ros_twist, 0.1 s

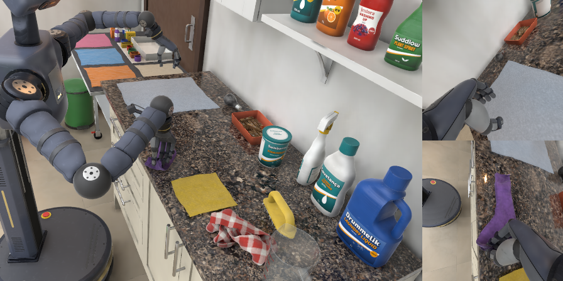R 460 -200 757, -15 -43 -89, 29 84 -46, 0, tips 15 36 125, 21 50 125, 4 48 125, -13 47 121, -27 49 110. L 517 397 867, 0 0 -100, -100 8 0, 45, tips 15 -17 124, 21 -76 125, 4 -77 125, -13 -77 122, -28 -78 109. Base. Camera 434 -1147 1509, 18 81 -56, 98 -13 12

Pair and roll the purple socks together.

right_twist: {linear: {x: 0.006, y: 0.008, z: -0.002}, angular: {x: -0.49, y: 0.18, z: 0.07}}
right_gripper: {position: 0.000}
right_thumb: {thumb_x: 0.000, thumb_y: 0.000, thumb_z: 0.000}
right_index: {index_x: 0.000, index_y: 0.000, index_z: 0.000}
right_middle: {middle_x: 0.000, middle_y: 0.000, middle_z: 0.000}
right_ring: {ring_x: 0.000, ring_y: 0.000, ring_z: 0.000}
right_little: {little_x: 0.000, little_y: 0.000, little_z: 0.000}
left_twist: {linear: {x: 0.000, y: 0.000, z: 0.000}, angular: {x: 0.00, y: 0.00, z: 0.00}}
left_gripper: {position: 0.044}
left_thumb: {thumb_x: 0.000, thumb_y: 0.000, thumb_z: 0.000}
left_index: {index_x: 0.000, index_y: 0.000, index_z: 0.000}
left_middle: {middle_x: 0.000, middle_y: 0.000, middle_z: 0.000}
left_ring: {ring_x: 0.000, ring_y: 0.000, ring_z: 0.000}
left_little: {little_x: 0.000, little_y: 0.000, little_z: 0.000}
cmd_vel: {linear: {x: 0.000, y: 0.000}, angular: {z: 0.00}}
